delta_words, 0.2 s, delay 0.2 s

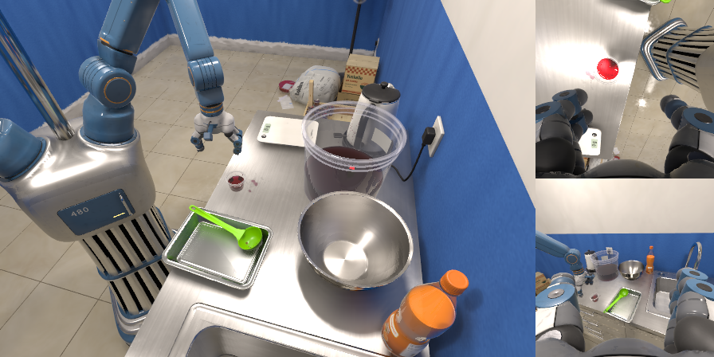R -484 224 347, 99 7 11, 10 12 -99, 115, tips 0 -72 116, 15 70 117, -15 70 117. L -155 537 661, -1 100 0, -100 -1 0, 84, tips 0 54 116, 15 -53 117, -15 -53 117. Camera 701, -2 72 70, 100 2 0

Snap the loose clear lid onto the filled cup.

R right 0 L left 2 up 2 away 1 tipaway 0 open 1t500500500i500499500m500500500
